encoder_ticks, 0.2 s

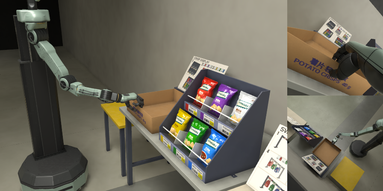R joints -27 34 57 63 -55 -72, 636 499 856, 8 52 -85, 19 83 53, 32, tips 20 30 148, 31 81 150, 8 81 150, -13 48 80. Torso joints 620. Base. Camera 2127 -398 1562, -80 51 -33, 54 84 -1
1739,2433,2695,2770,1421,1234,32,20,30,148,31,81,150,8,81,150,-13,48,80,620,0,0,2048

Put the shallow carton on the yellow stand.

1737,2438,2658,2789,1438,1200,25,21,39,146,30,76,149,8,77,148,-13,48,79,620,0,0,2048
